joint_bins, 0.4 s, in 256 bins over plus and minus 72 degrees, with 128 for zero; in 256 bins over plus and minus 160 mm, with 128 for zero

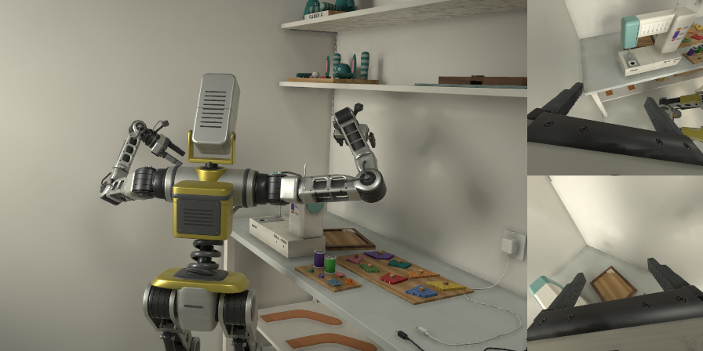R joints 72 107 -23 119 -93 79 32, 354 -474 424, 84 -24 -49, -27 -96 2, 110. L joints 62 45 -12 90 -80 100 -46, 489 238 317, 28 -77 -57, -96 -18 -23, 110. Torso joints 321. Base. Camera -1688 -405 646, 98 13 -17, 14 -99 3

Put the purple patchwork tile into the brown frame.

136 133 111 123 138 116 111 197 128 128 128 128 128 128 128 255 128 128 128 128
